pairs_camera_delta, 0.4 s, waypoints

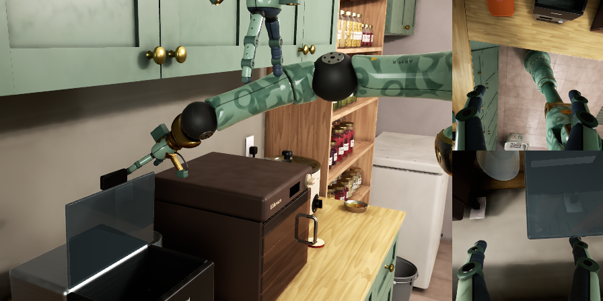R -165 34 898, -69 51 52, -49 20 -85, 83, tips 0 -50 96, 0 49 97. L 40 -85 493, -1 97 24, 41 -21 89, 83, tips 0 50 96, 0 -49 97. Camera 638, 1 -97 -24

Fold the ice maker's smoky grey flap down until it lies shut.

R: position x=+43 y=+24 z=-19 rotation rx=-1.4 ry=+0.6 rz=-2.8 | L: position x=+0 y=+0 z=+0 rotation rx=+0.0 ry=+0.0 rz=+0.1
